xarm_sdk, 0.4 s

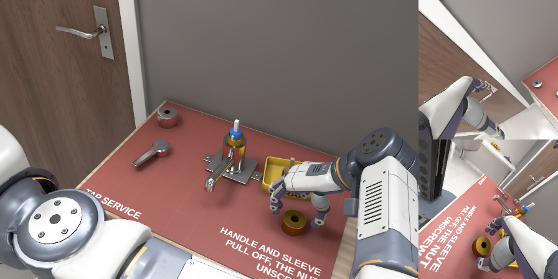R 397 -439 897, 0 0 -100, 5 100 0, 60, tips 15 9 124, 24 85 125, 7 84 125, -10 40 66, -21 39 60. L 451 142 1217, 0 0 -100, -100 0 0, 96, tips 15 12 123, 21 -106 124, 4 -106 125, -13 -107 122, -28 -104 102. Camera -84 -478 1487, 67 32 -67, 45 -89 3
right.set_servo_cartesian([397.0, -439.0, 897.0, -180.0, 0.0, 177.1])
right.set_gripper_position(533)
right.move_thumb(15.1, 9.2, 124.4)
right.move_index(24.3, 84.5, 125.4)
right.move_middle(6.7, 84.4, 125.2)
right.move_ring(-9.7, 40.4, 66.2)
right.move_little(-21.5, 39.3, 59.5)
left.set_servo_cartesian([451.5, 141.8, 1216.9, 180.0, 0.0, -90.0])
left.set_gripper_position(850)
left.move_thumb(15.1, 12.0, 123.1)
left.move_index(21.1, -105.7, 124.2)
left.move_middle(4.0, -106.2, 125.3)
left.move_ring(-12.5, -106.9, 121.6)
left.move_little(-28.1, -104.4, 102.2)

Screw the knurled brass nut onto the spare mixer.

right.set_servo_cartesian([397.2, -438.2, 879.5, -180.0, -0.1, 177.1])
right.set_gripper_position(424)
right.move_thumb(15.2, 15.8, 124.5)
right.move_index(23.8, 77.2, 125.4)
right.move_middle(6.7, 77.2, 125.3)
right.move_ring(-9.7, 40.5, 65.7)
right.move_little(-21.3, 39.5, 59.6)
left.set_servo_cartesian([451.5, 141.6, 1216.9, 180.0, 0.0, -90.0])
